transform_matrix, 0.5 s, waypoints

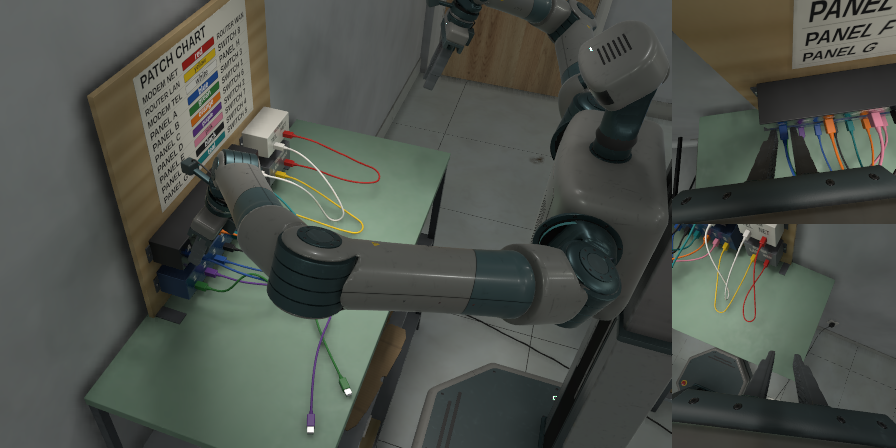R 453 -436 270, 29 8 -95, 26 -97 0, 34. L 754 229 164, 41 -1 -91, 0 -100 1, 23. Base. Camera 210 978 1054, 24 -70 -67, -94 -34 2
right matrix: 0.921 0.256 0.295 0.453 0.242 -0.967 0.083 -0.436 0.306 -0.005 -0.952 0.270; gripper: 0.034
left matrix: 0.911 -0.003 0.413 0.754 0.000 -1.000 -0.007 0.229 0.413 0.006 -0.911 0.164; gripper: 0.023
base: 0.000 0.000 0.000

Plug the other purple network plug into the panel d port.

right matrix: 0.921 0.256 0.295 0.453 0.242 -0.967 0.083 -0.436 0.307 -0.005 -0.952 0.270
left matrix: 0.911 0.006 0.412 0.742 0.007 -1.000 -0.002 0.229 0.412 0.005 -0.911 0.186
